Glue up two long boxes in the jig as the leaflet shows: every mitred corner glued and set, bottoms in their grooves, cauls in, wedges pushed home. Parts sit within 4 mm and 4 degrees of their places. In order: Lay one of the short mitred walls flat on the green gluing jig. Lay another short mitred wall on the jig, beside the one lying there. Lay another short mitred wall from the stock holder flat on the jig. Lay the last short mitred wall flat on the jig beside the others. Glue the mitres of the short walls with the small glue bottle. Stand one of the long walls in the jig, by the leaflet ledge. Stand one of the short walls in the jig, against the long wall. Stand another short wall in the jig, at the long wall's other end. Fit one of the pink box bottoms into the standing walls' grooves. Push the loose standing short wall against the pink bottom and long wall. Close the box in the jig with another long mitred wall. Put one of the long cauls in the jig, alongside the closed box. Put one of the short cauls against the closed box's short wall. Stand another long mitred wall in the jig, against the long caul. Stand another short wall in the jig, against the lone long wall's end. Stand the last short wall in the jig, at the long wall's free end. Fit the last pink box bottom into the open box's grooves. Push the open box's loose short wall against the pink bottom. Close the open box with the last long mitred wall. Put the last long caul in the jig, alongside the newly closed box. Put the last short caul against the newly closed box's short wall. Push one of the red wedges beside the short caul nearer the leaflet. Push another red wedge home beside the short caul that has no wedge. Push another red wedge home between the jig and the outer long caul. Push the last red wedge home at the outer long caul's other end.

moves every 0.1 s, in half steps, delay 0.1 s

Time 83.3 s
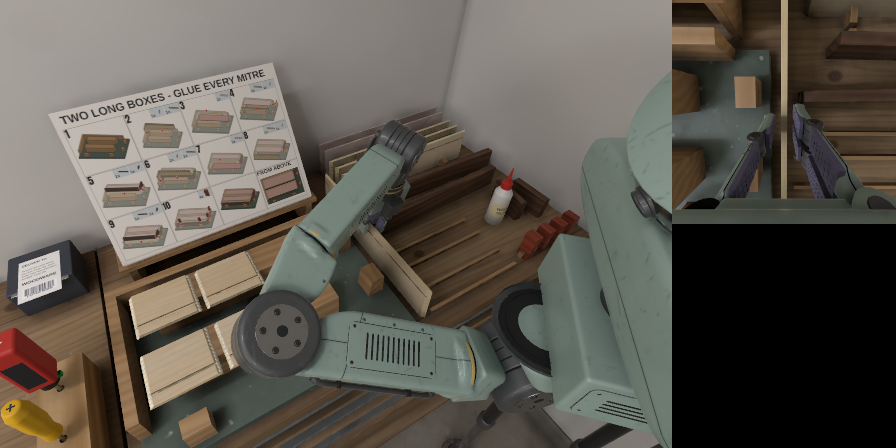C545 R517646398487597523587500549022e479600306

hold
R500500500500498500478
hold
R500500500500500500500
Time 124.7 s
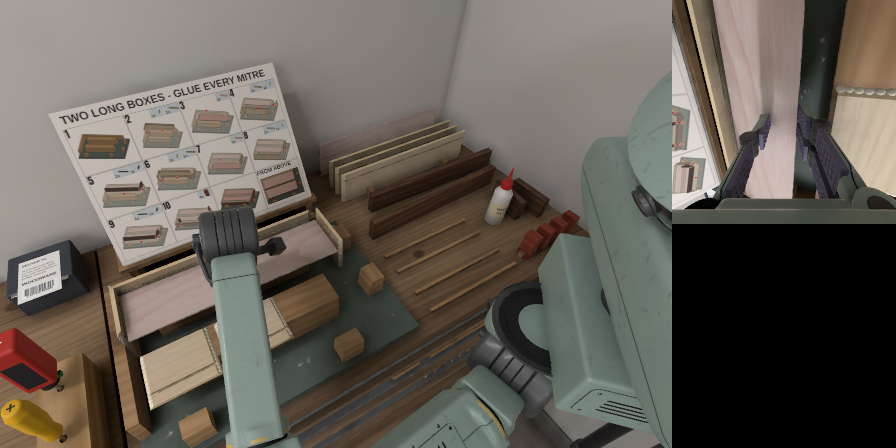C545 R450644356481592534546539420034e491625259

R490500508
R495500504
hold
hold
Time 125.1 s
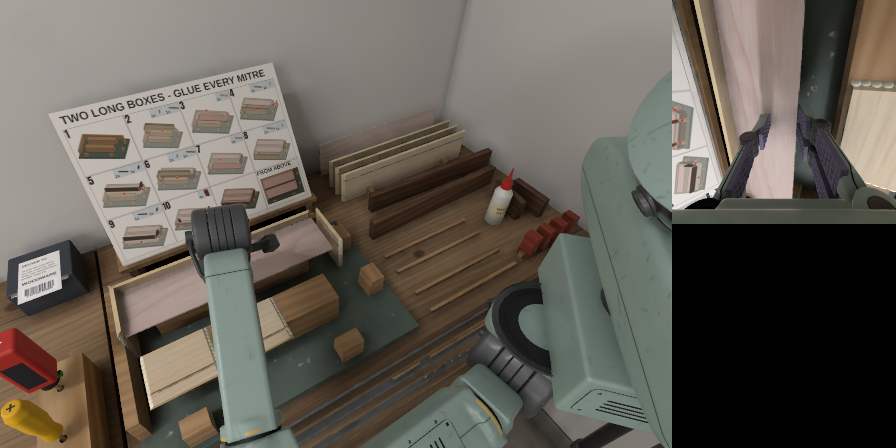C545 R448644358481592534545539420034e490625261

hold
R496500501
R494500502
R494500502
hold
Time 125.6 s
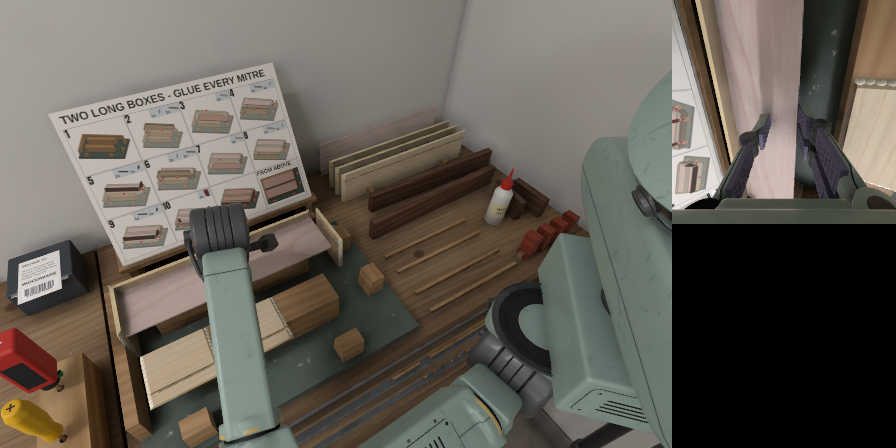C545 R448644358481592534545539420034e490625261

hold
hold
R503486492
R513472489501496497483
R537464511499474487500
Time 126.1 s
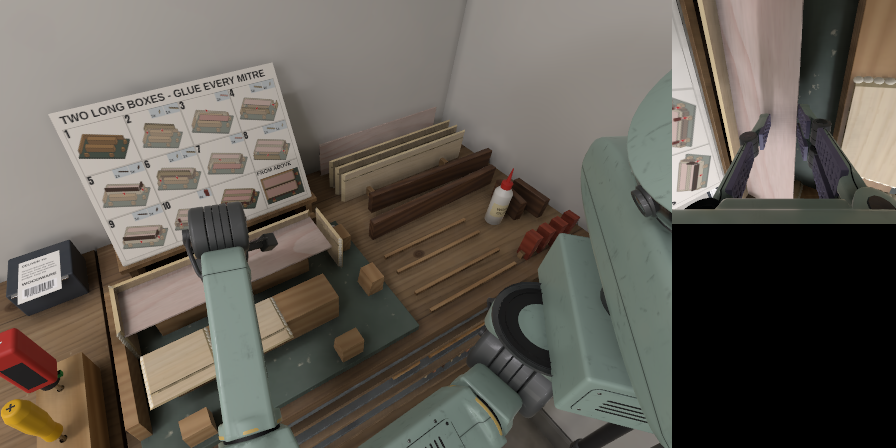C545 R448641357481592534546539421033e490623260

R557468540497450475500
R569476561495434472500
R570486563495430472500
R573488566493428473500
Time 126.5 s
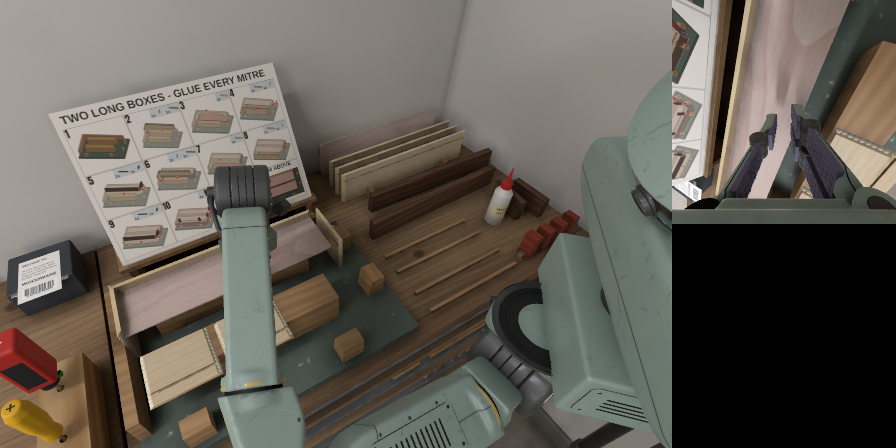C545 R461636367485596525580526446017e487611270

R573488566493428473500
R571488564492428475500
R570490563492426480500
R570490563491426482500e498446582
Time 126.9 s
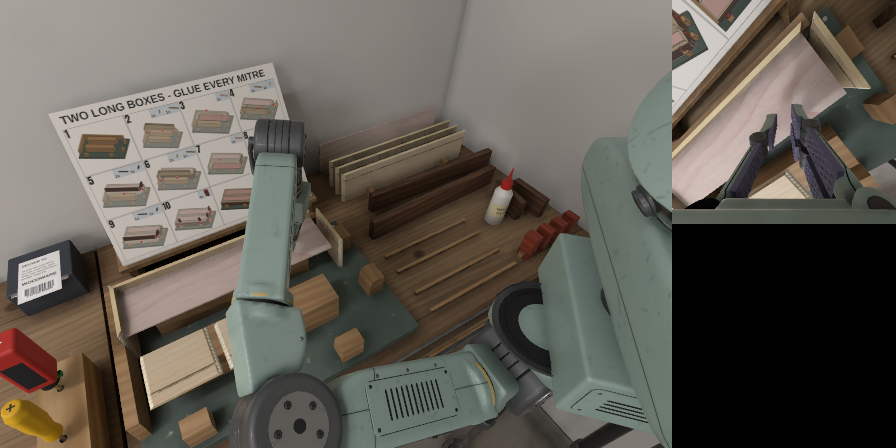C545 R476634380492599513599509493017e485597285

R572492562489426483500e491470592
R567498560488430485500e492478589
R563504555489434487500e495486584
R543502537491456493500e493500559
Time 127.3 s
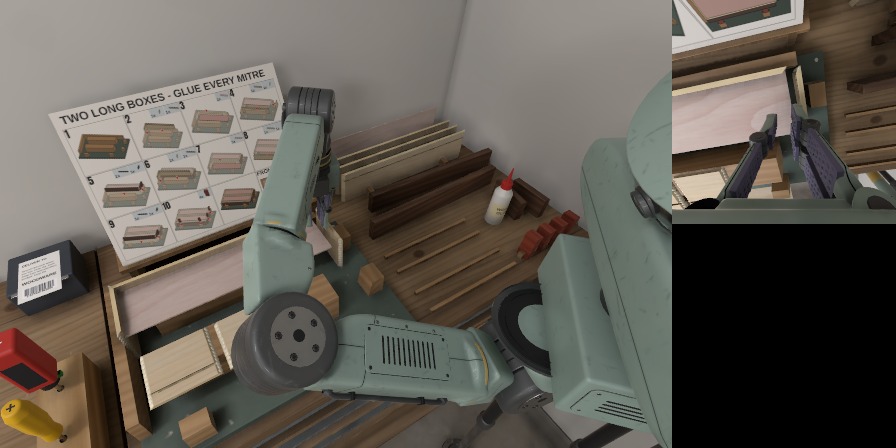C545 R490633393499600502591500542017e484591304

R519502516497478497500e490514530
R504500505e493512509
Re498506501
R500500500
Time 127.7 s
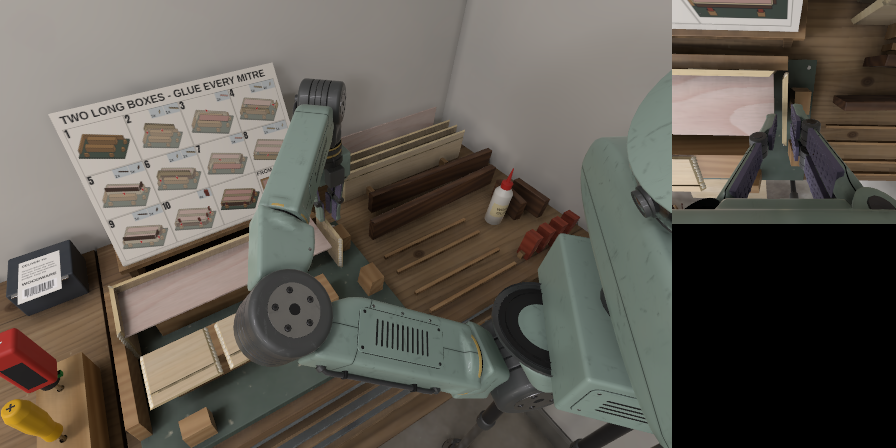C545 R493633395500600500586500550017e483593308

hold
hold
hold
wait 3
R501518502
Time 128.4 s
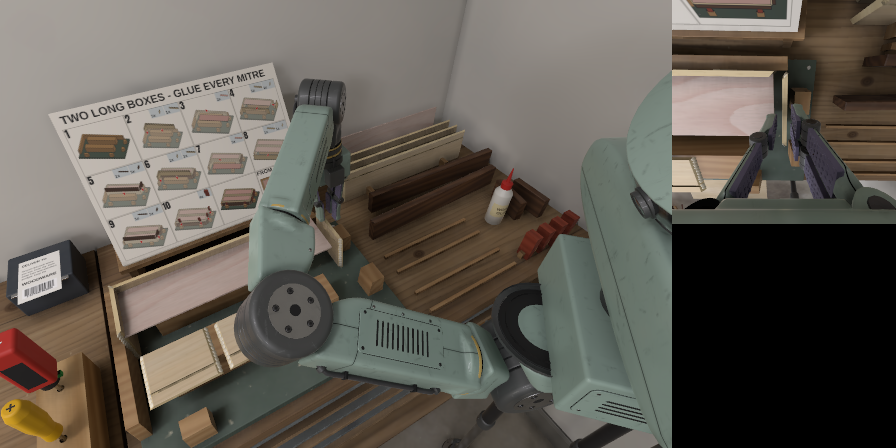C545 R492633395500600500586500550017e483593307

R501536502
R501544502
R500536500
R502522499
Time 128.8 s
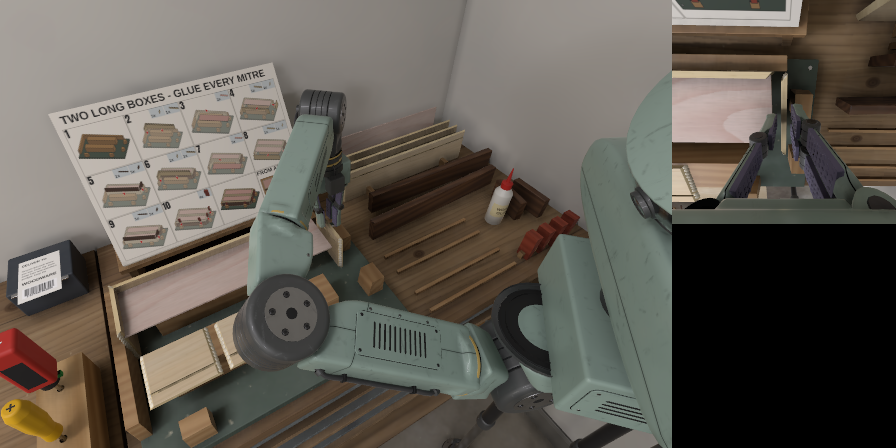C545 R493640395500600500586500550017e481596307

R500510500
hold
hold
R500500500500500500483
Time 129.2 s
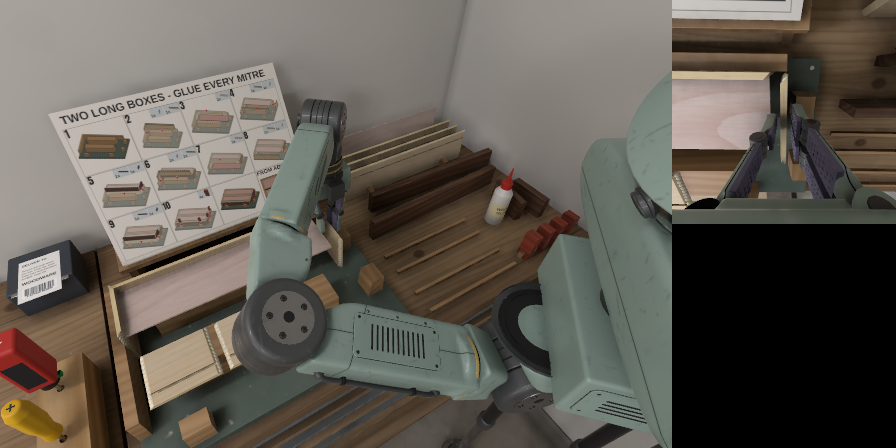C545 R493642395500600500586500550017e481596307

hold
hold
hold
hold
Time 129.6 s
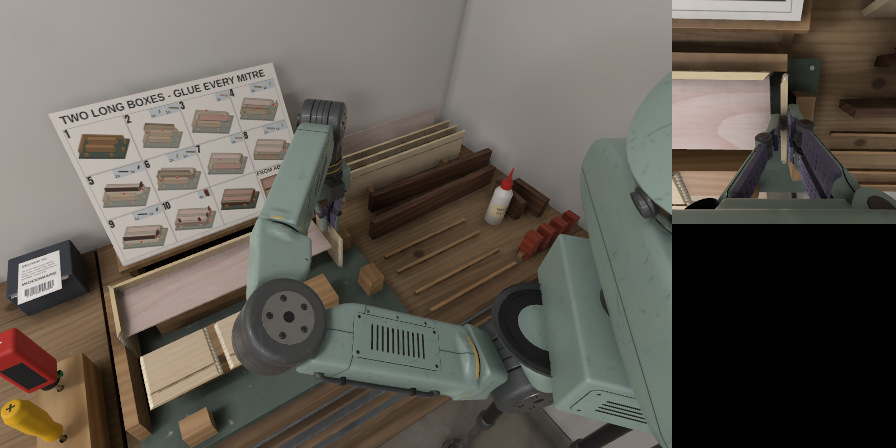C545 R493642395500600500586500550007e481596307

hold
hold
hold
R489500494
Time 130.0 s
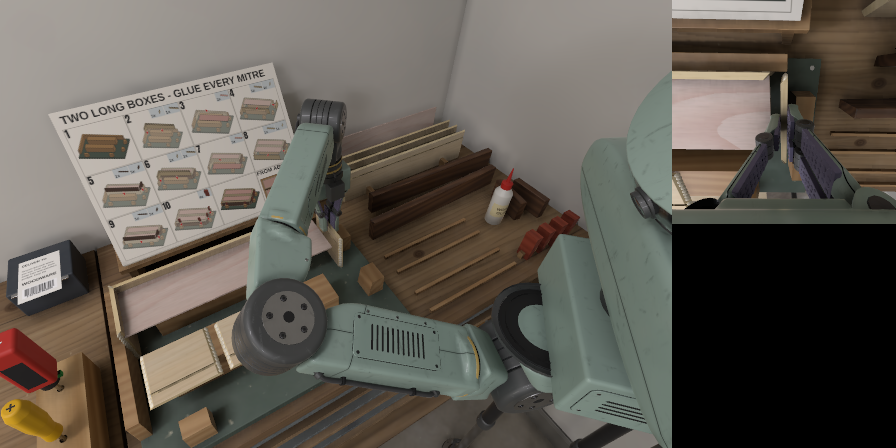C545 R493642395500600500586500550006e481596307

R480500488498502501500
R480500488
R486500493
R492500497
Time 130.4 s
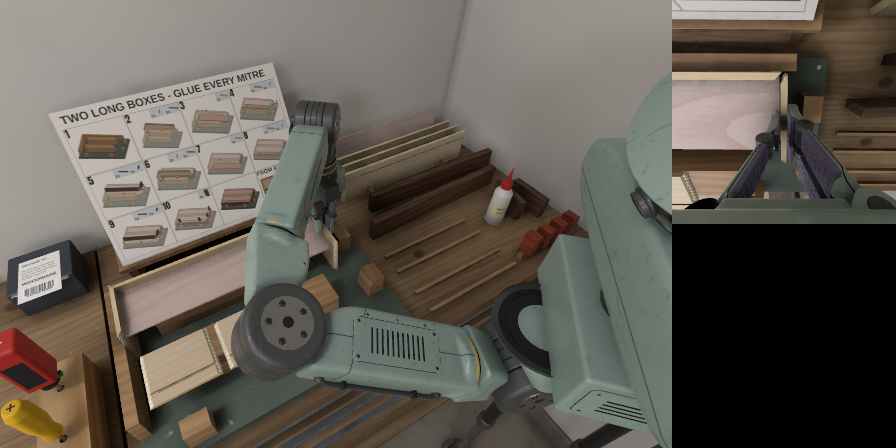C545 R489642393500600500587500549006e481597305

R494500500
R494500502
R493500503
R493500503
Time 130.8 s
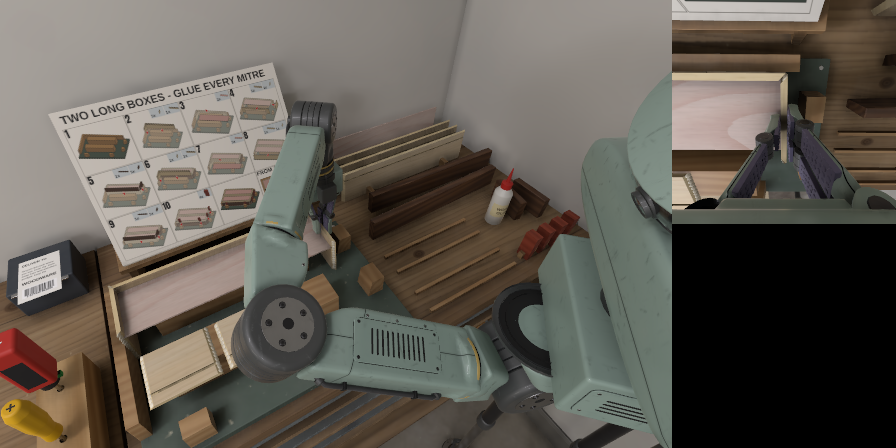C545 R489642394500600500587500550006e481597305

R493500503
R492500501
R492500501500500504500
R491500499
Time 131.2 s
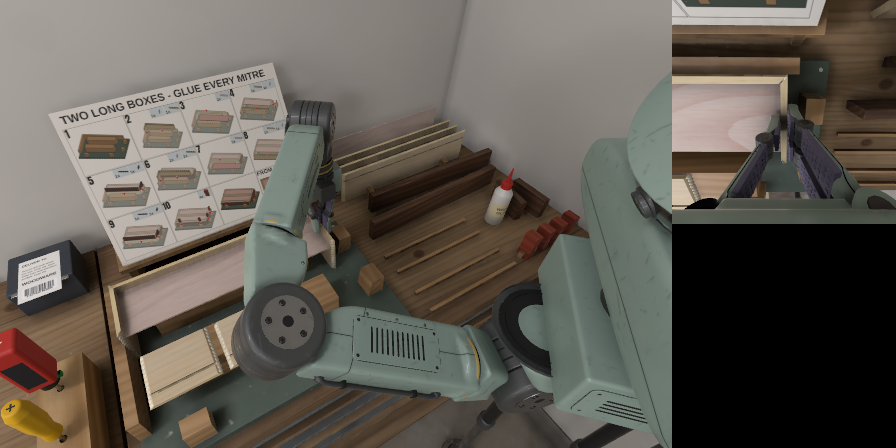C545 R489642394500600499587500549006e481597306

hold
R493500498501500502500
R497500497
hold
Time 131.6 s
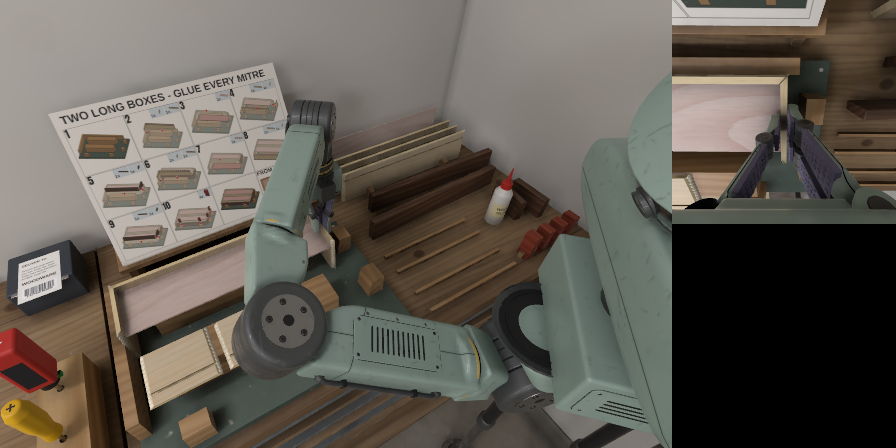C545 R489642394500600500587500549006e481597306

hold
hold
R495500498500500500510
R495500498500500500508
hold
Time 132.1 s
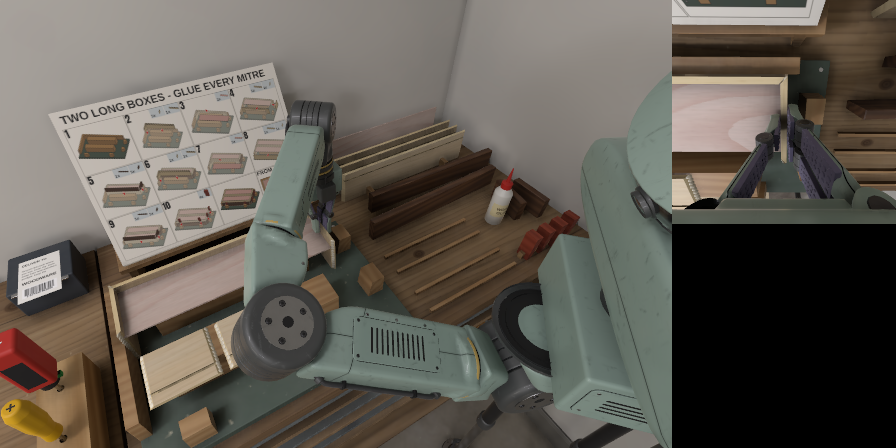C545 R488642394501600500587499549012e481597305

hold
hold
hold
hold
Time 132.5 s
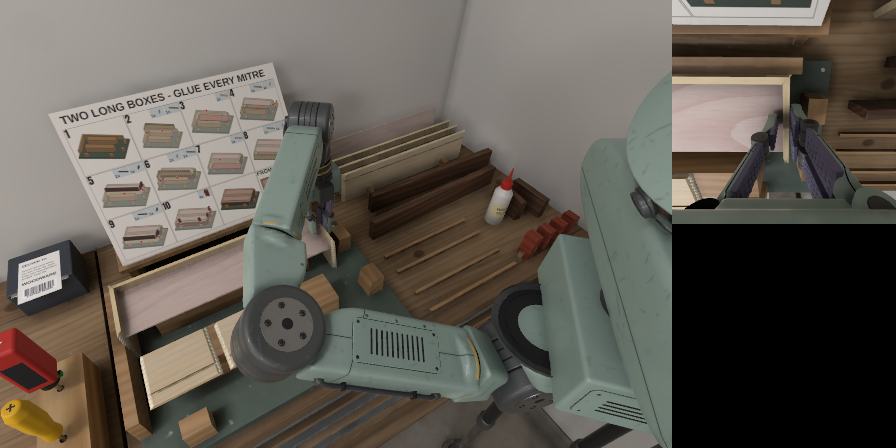C545 R488642394500600500587500549015e481597305

R503500501500500500485
hold
R503500501
hold
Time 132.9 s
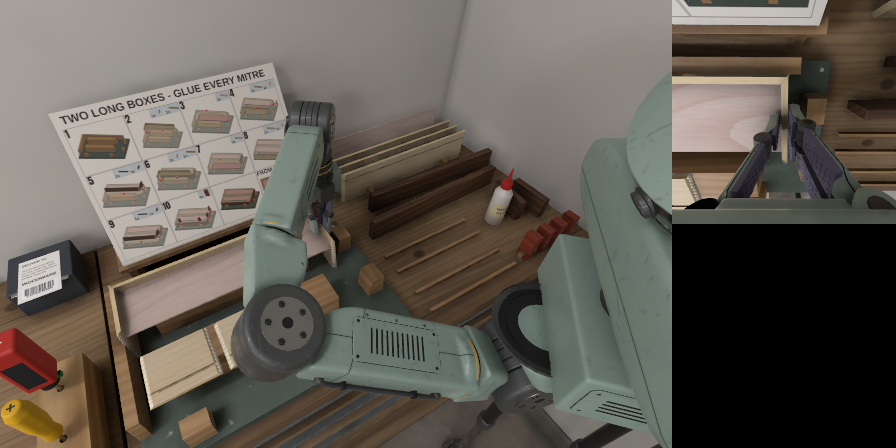C545 R488642394500600500587500549007e481597306

hold
hold
R497500499
R496502500499500503500
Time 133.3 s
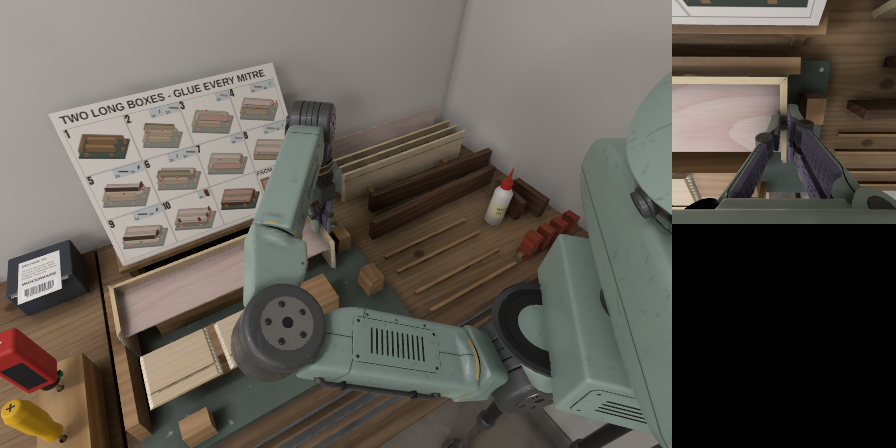C545 R488642394500600500587500549007e481597306

hold
R496500500
hold
R497500499
R500500500502498499500
hold
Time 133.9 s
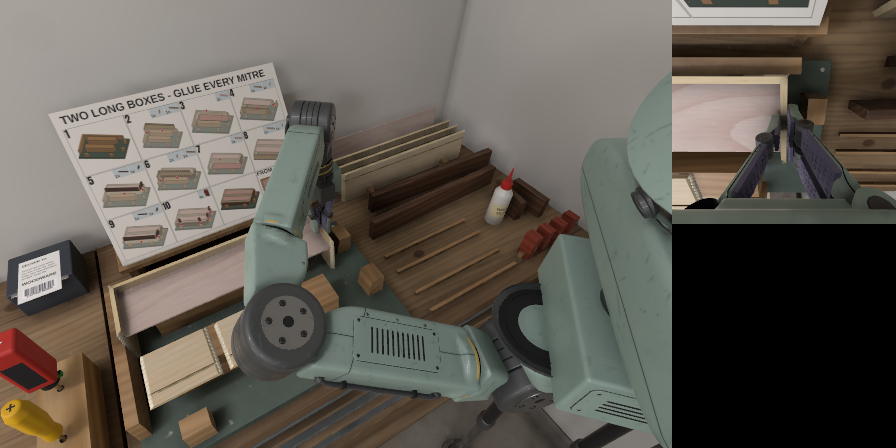C545 R488642394500600500587500549006e481597305

hold
R500500500500500500510
R500500500500500500508
hold
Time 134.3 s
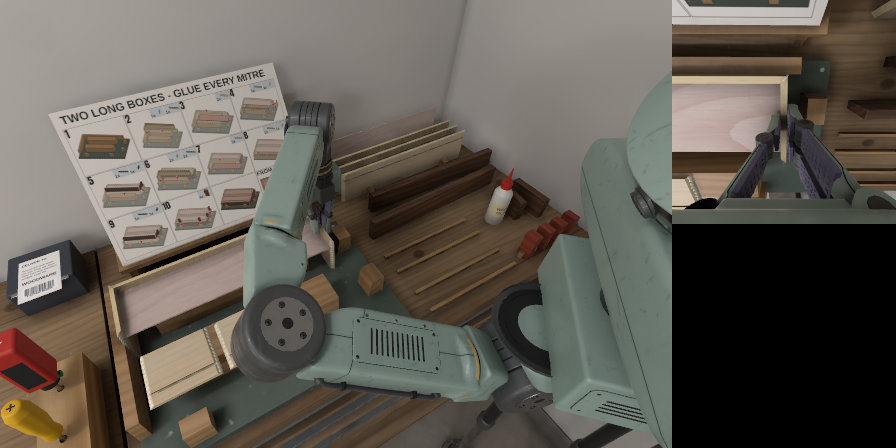C545 R488642394500600500587500549010e481597305

hold
hold
hold
R501464502
R506430509500504500507
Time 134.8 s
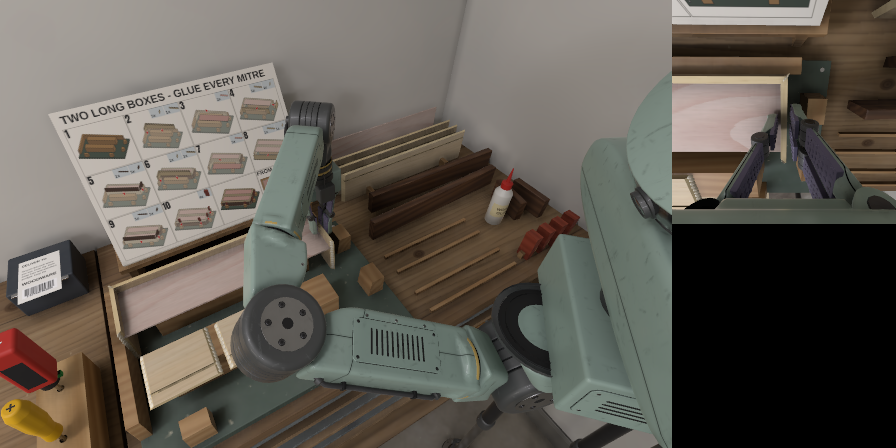C545 R488642394500600500587500549015e481596306

R526426533500520500500
R548448561500536500500
R565478582500548500500
R572500590500554500500
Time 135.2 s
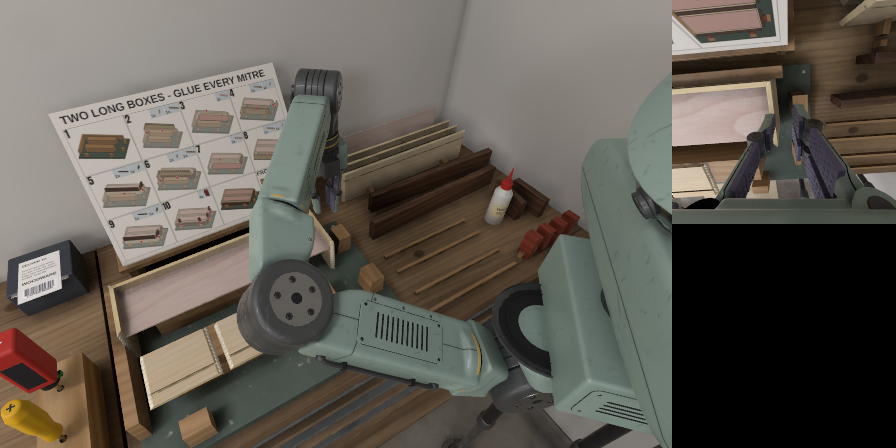C545 R495628402500600500594500534022e483591319

R573514592500556500500
R574516593500556500500
R571514592501556502500
R573514592503556501500
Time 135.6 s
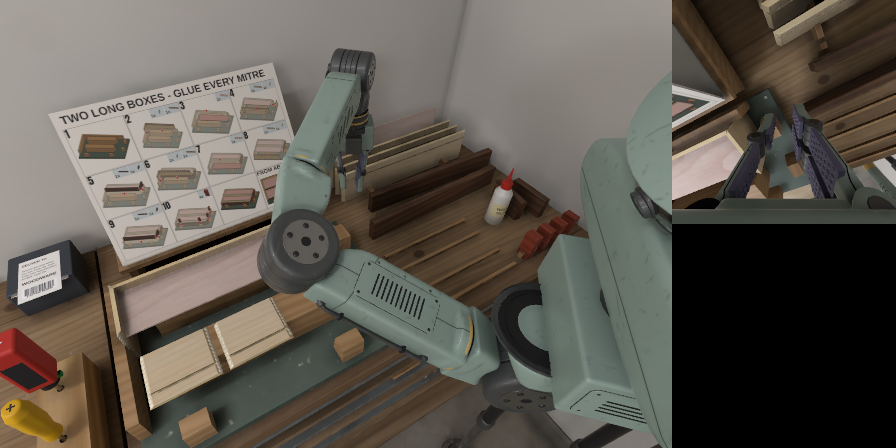C545 R510631421500600499600500495022e487593340

R574514593502556499500
R571514592502556499500
R571514592502556499500
R573514592503556501500
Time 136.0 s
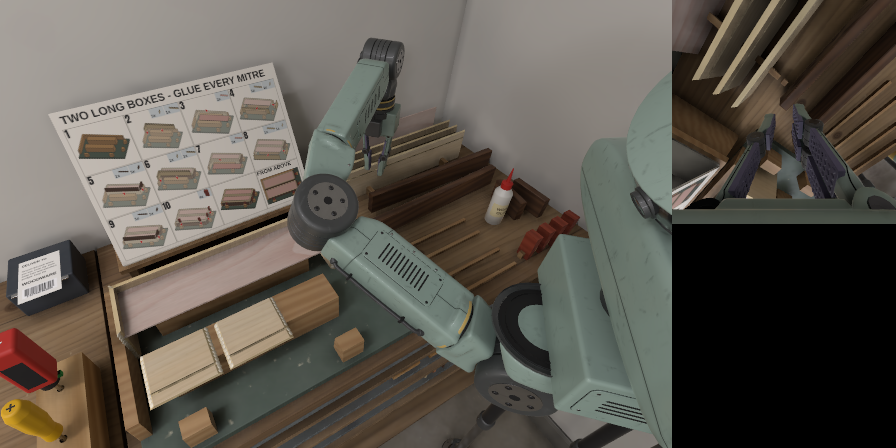C545 R526634443500600499588499452022e497597361

R573516592503556501500
R571516592503556501500
R568514591502554499500
R562512581502548499500
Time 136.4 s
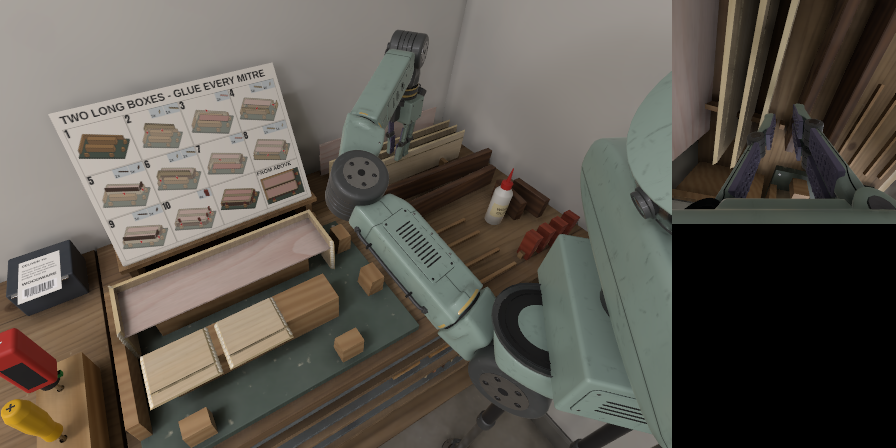C545 R541637461500600499562499422022e513600380

R543508554503532501500
R519504527503516501500
R501500508
hold
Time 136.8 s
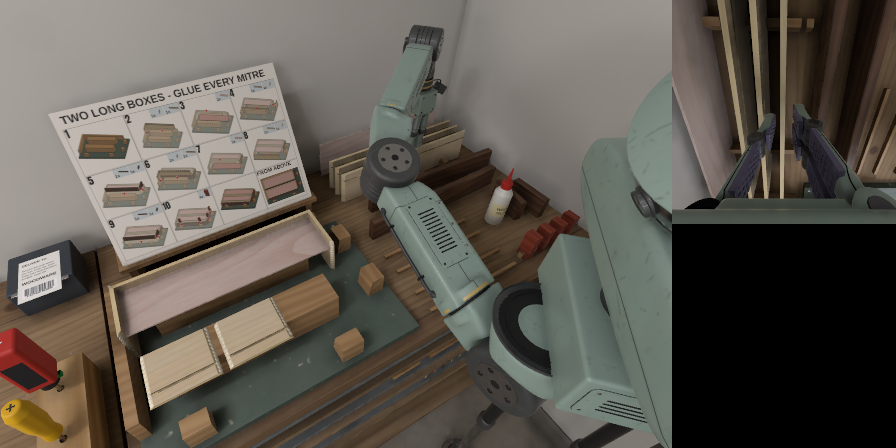C545 R547638468500600499550499413022e522601386

hold
hold
hold
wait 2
R500520500
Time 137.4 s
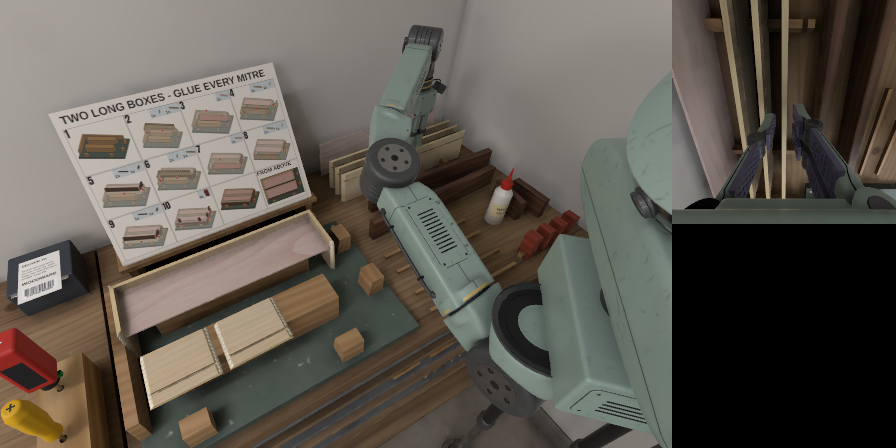C545 R547638469500600500550500413022e521601386

R499538498
R497544499
R498534501
R500522500
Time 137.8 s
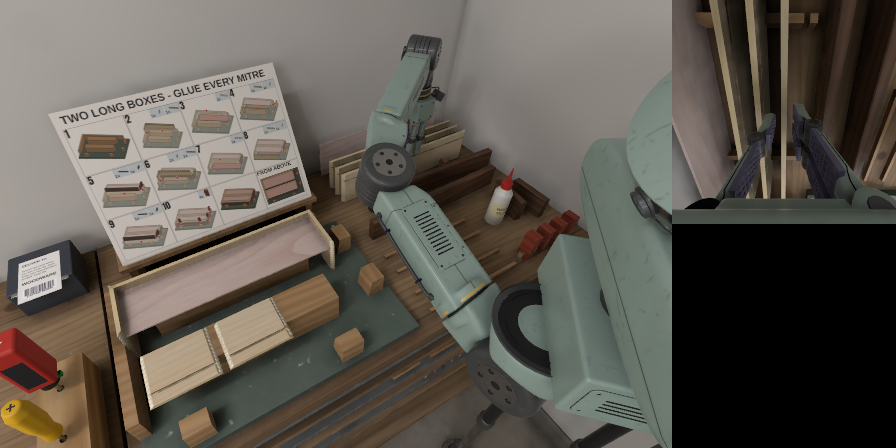C545 R547644468500600500550500413022e519605385

hold
R500502500
hold
R500500500500500500478
hold
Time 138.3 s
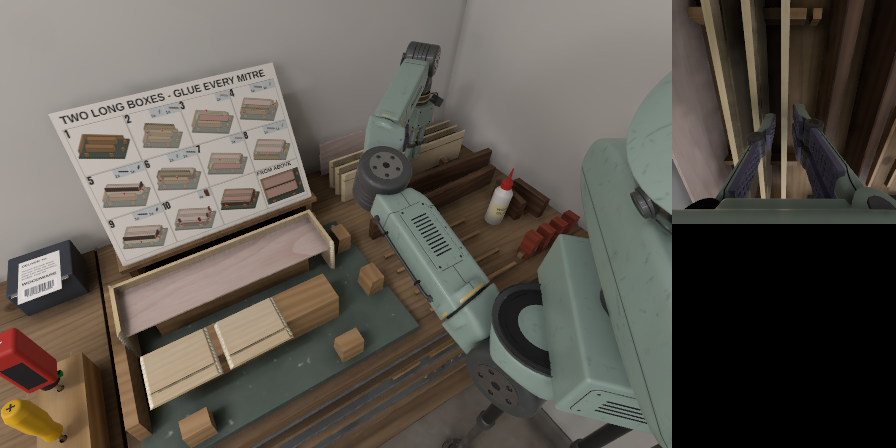C545 R547646468500600500550500413022e518605385

hold
hold
hold
hold
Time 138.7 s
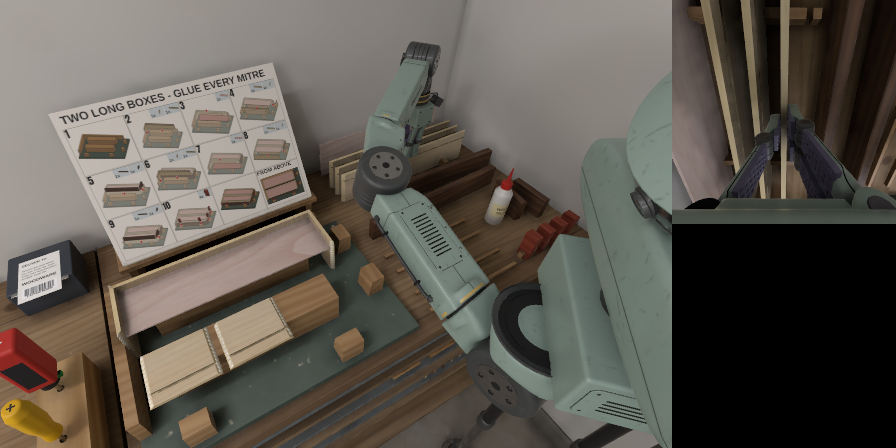C545 R547646468500600500550500413007e518605385

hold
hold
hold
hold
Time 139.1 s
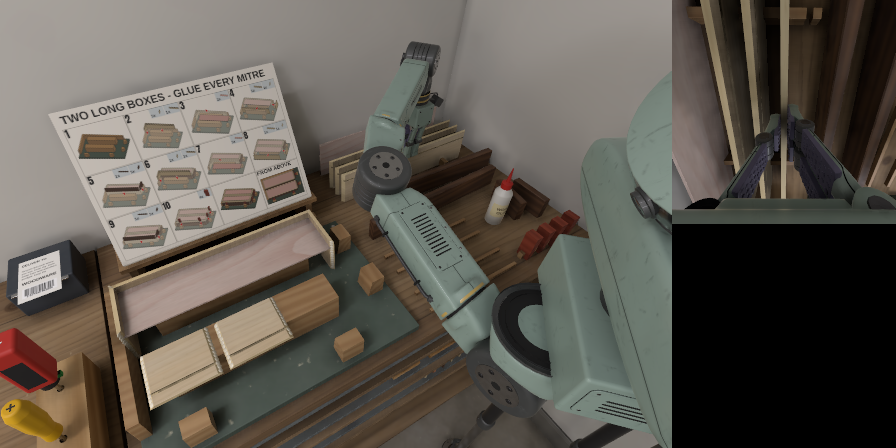C545 R547646468500600500550500413007e518605385

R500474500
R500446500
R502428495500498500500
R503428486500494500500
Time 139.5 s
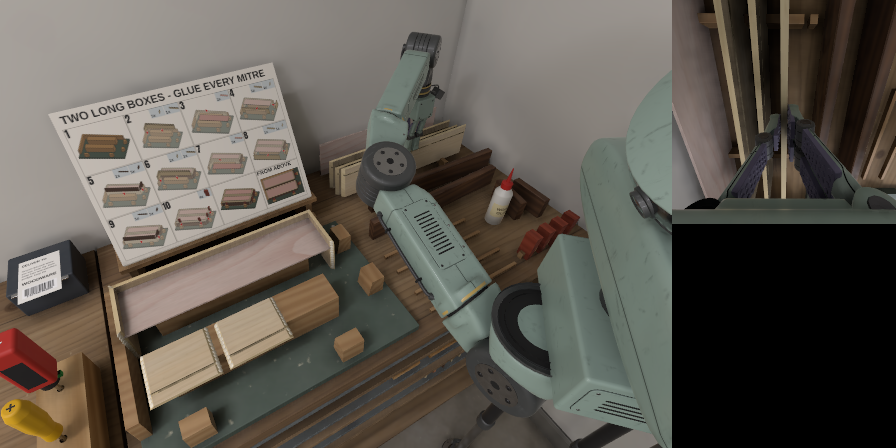C545 R547636468500600500551500414008e521601385

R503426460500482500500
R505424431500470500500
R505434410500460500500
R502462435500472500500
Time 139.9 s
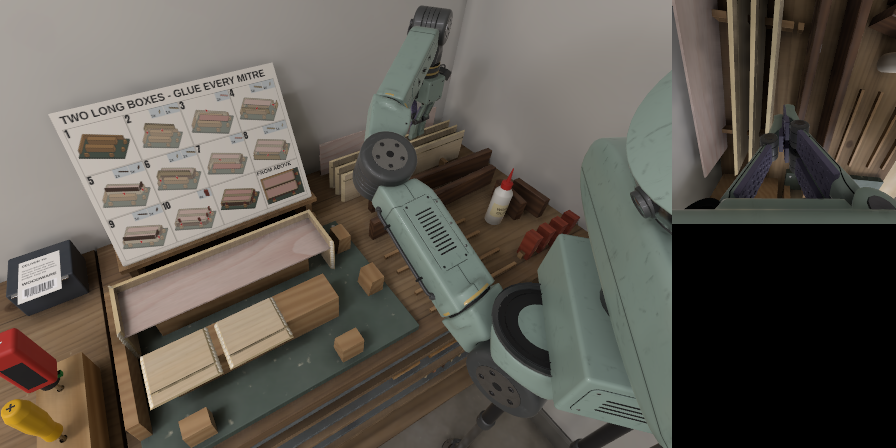C545 R548623456500600501565501424000e515593377

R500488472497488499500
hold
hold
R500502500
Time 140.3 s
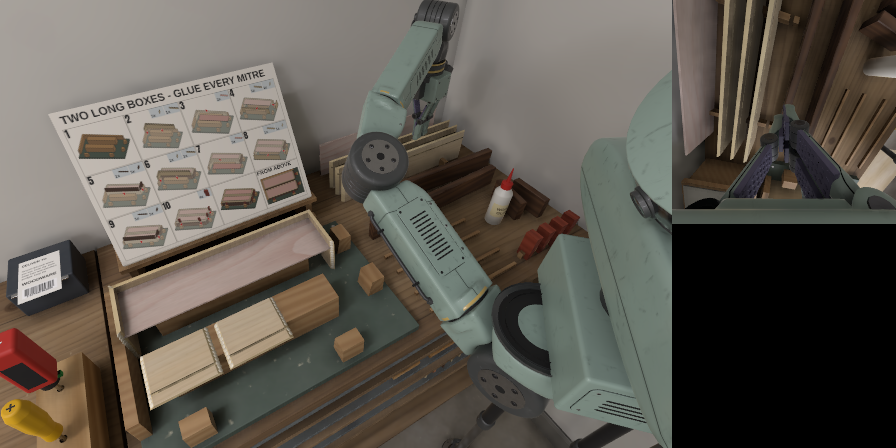C545 R548621453500600500569500428000e513592375

R499508509500504500522
R497538536500516500500
R497566562500528500500
R496578571500532500500
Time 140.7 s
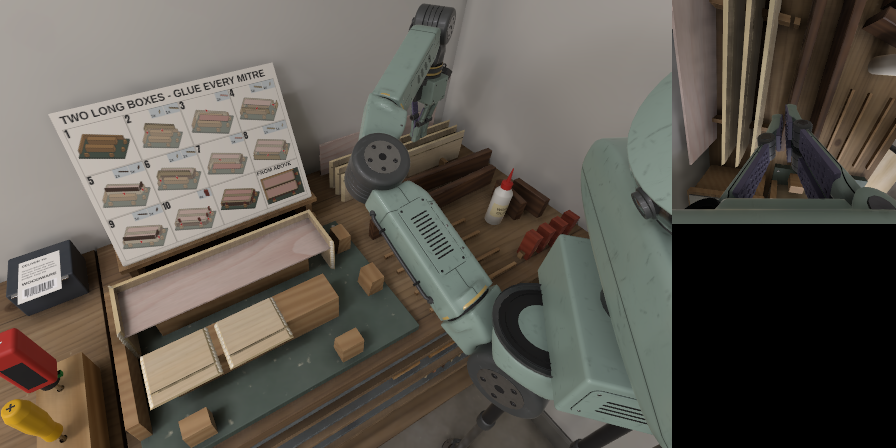C545 R547628459500600499561499421011e516596380

R497564562501528502500
R498540539503518501500
R498518518
hold
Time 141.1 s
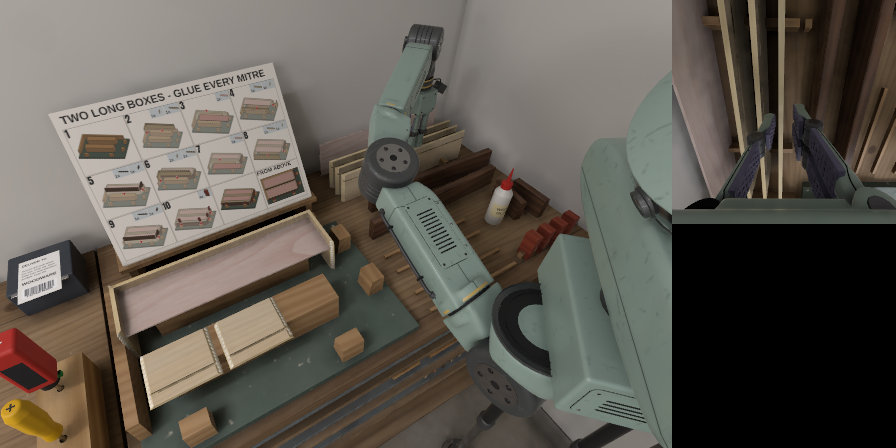C545 R547638468500600500550500413022e521601385

hold
hold
hold
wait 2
R500518500500502500500
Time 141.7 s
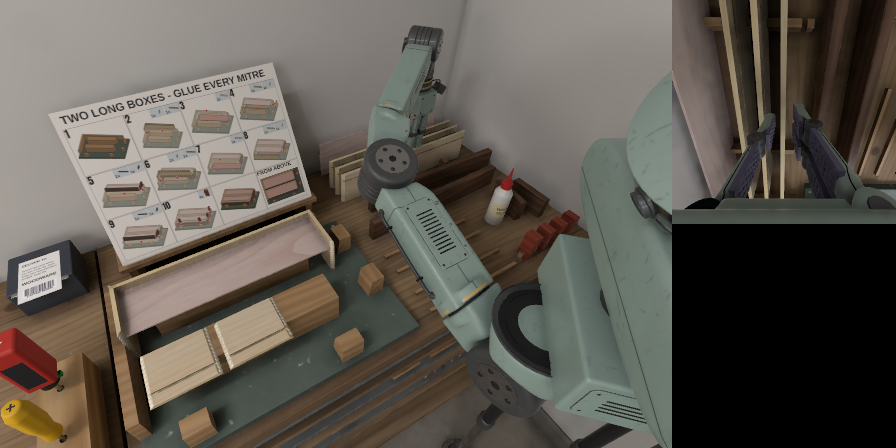C545 R547638468500600500550500413022e520601385

R499536503
R499544503
R499536503
R500524500
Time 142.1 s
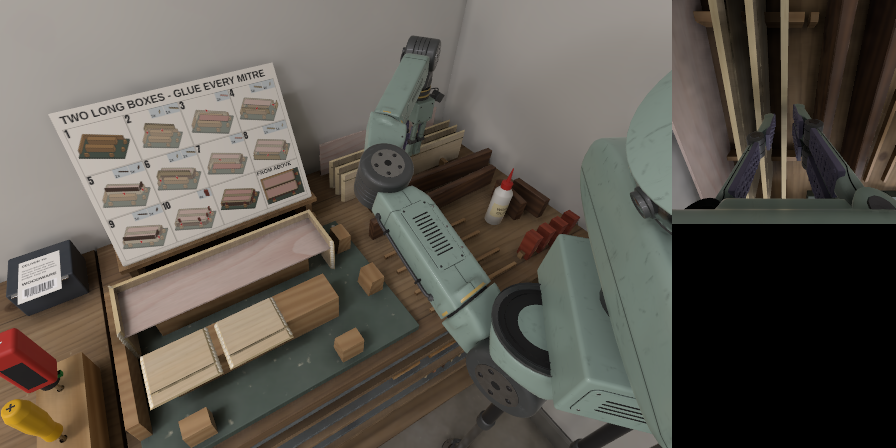C545 R547645468500600500549500413022e518605385

hold
hold
hold
R500500500500500500478
hold
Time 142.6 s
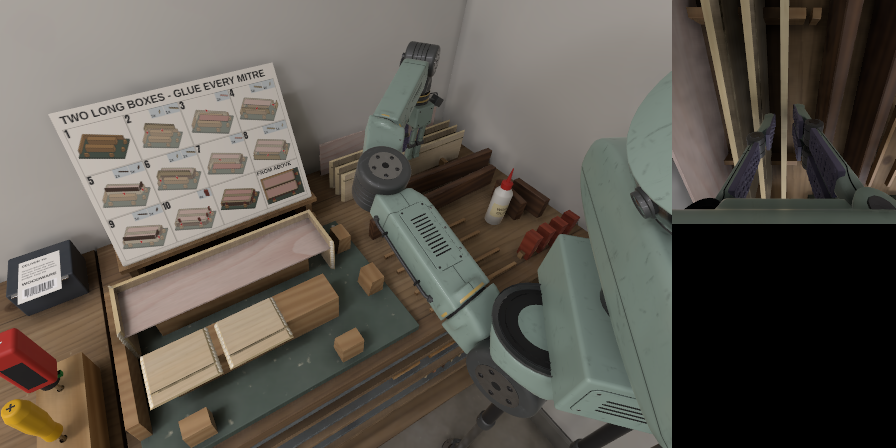C545 R547646468500600500549500413022e518605385

hold
hold
hold
hold
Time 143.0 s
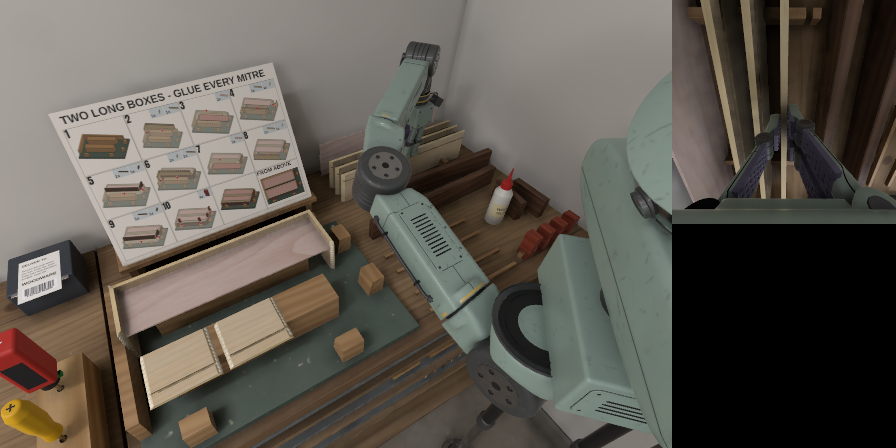C545 R547646468500600500550500413007e518605385

hold
hold
hold
hold
R500454500
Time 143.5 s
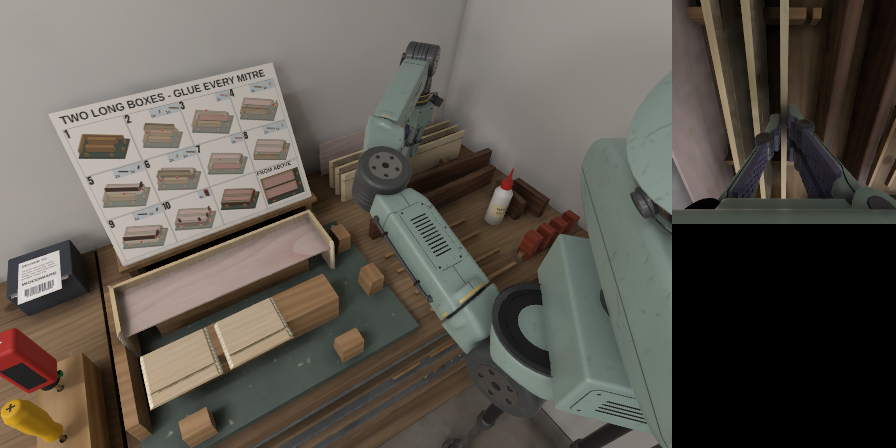C545 R547646468500600500550500413007e518605385

R500408496500498500500
R502382484500494500500
R505390468500488500500
R503414443500474500500
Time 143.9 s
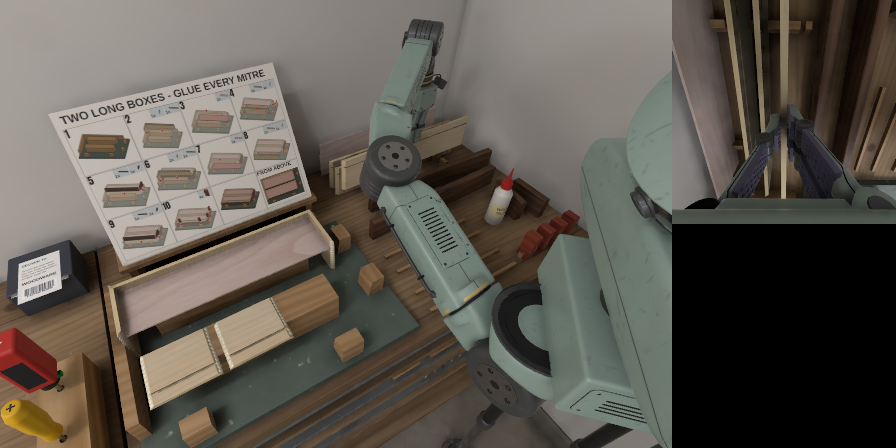C545 R547628466500600500552500414007e522596384

R504432417498462501500
R502460396498452501500
R503482387497448499500
R497496383497444499500
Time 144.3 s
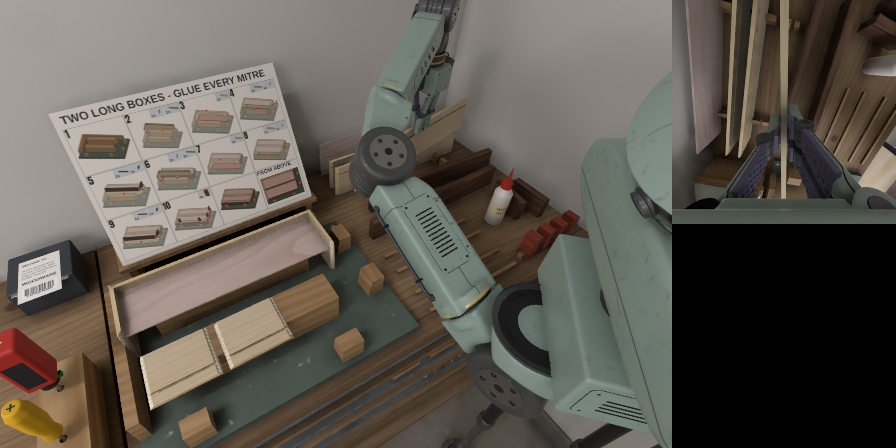C545 R548616446499600501577501436007e510588370

R492498383497442499500
R486496383497440499500e442482407
R481496387497438497500e443502415
R474496392497438497500e447506416
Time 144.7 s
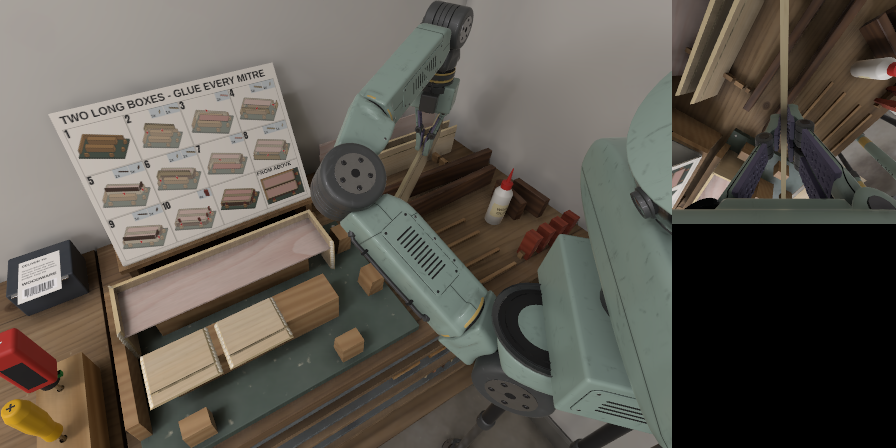C545 R546616425499600501595501468007e498585351

R469498394497438499500e456496406
R464496398497438499500
R459496402497438499500
R452496407497436499500
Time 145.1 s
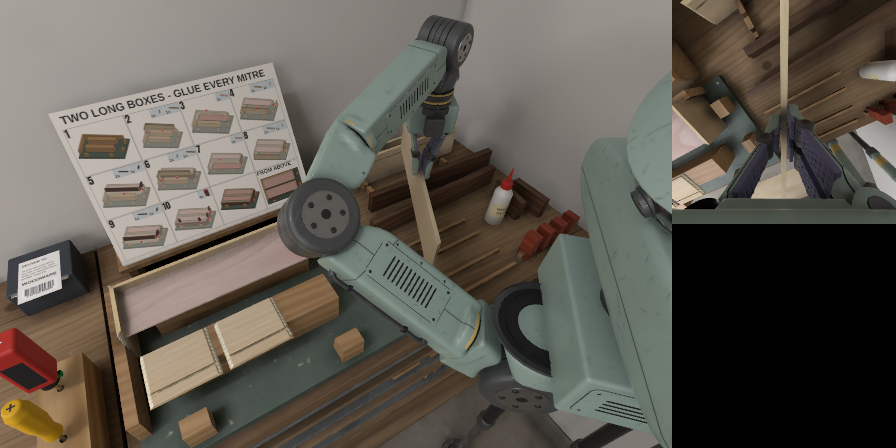C545 R538615401500600501599500517007e490583330

R446496412498438501500
R442496418498440501500
R434496421499438498500
R430496427499438498500
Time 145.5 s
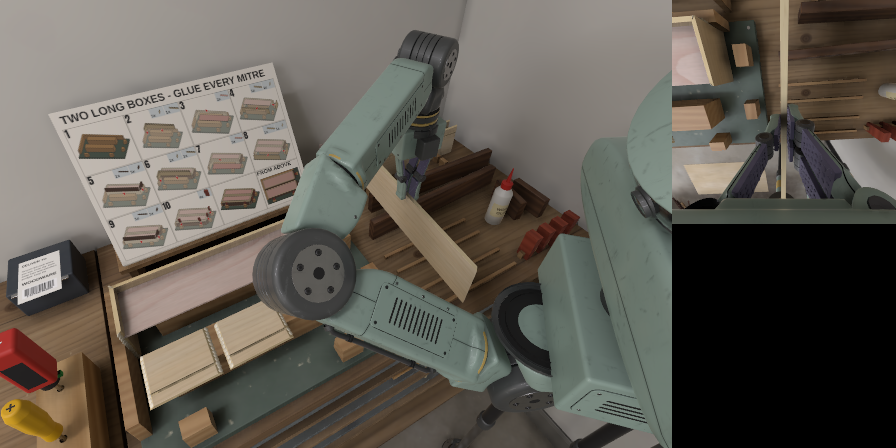C545 R528614386499600500585500553007e489582307

R423496431497436499500e511508403
R419496437498438501500e515510412
R414496441500440500500
R407496444500440500500
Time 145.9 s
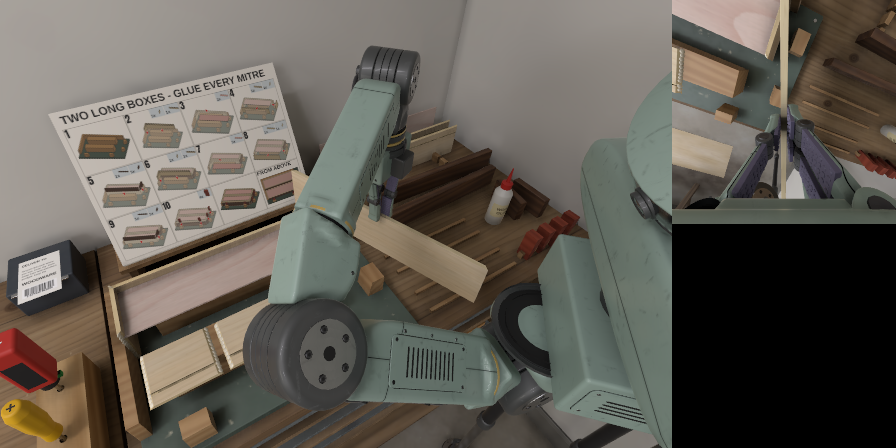C545 R510613371500600500549499587007e492583287

R403496450498438501500
R394496454498436501500
R393496459499440503500
R389496464499442503500
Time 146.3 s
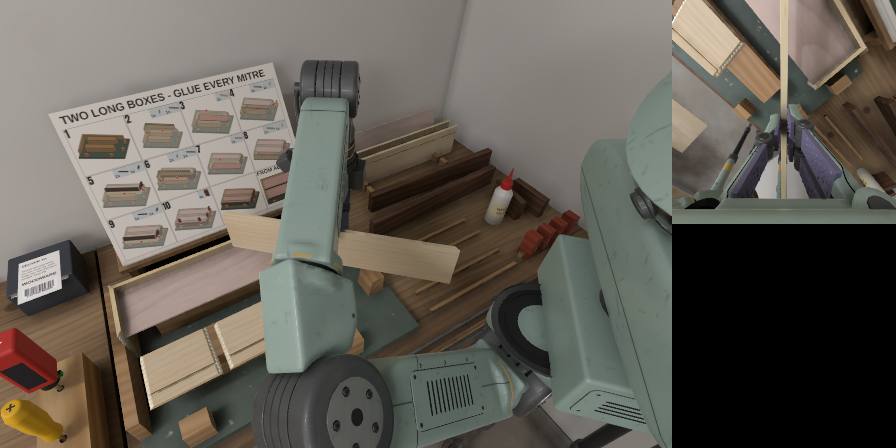C545 R491613362501600500512500599007e497583277

R389498471501444502500
R385502477501444502500
R386514479501446502500e488508509
R403542485499456503500e467540509
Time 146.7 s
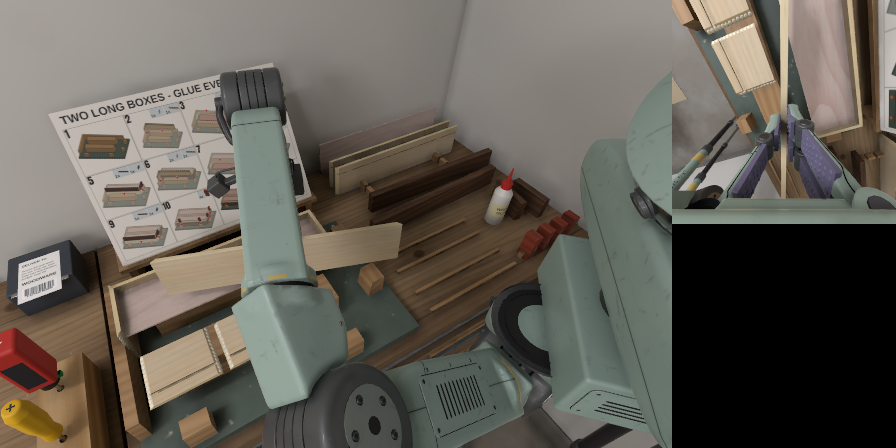C545 R468613356501600500472500596007e497582276

R423572490499466503500e463554500
R449594497501478502500e471554492
R474594500501488502500
R492564501
